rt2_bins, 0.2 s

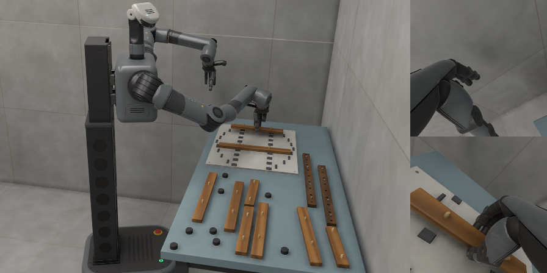R 643 125 42, 1 3 -100, 32 95 3, 30, tips 16 23 124, 26 70 124, 6 70 124, -14 42 56. L 462 449 167, 0 0 -100, -26 -97 0, 96, tips 17 13 122, 29 -106 123, 6 -107 125, -18 -107 121. Base. Camera 20 -1840 814, 17 91 -38, 99 -16 4

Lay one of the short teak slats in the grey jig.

0 128 127 123 128 124 128 215 128 128 128 128 128 128 128 128 128 128 128 128 128 128 128 128 128 128 0 128 128 128 128 128 128 128 128 128 128 128 128 128 128 128
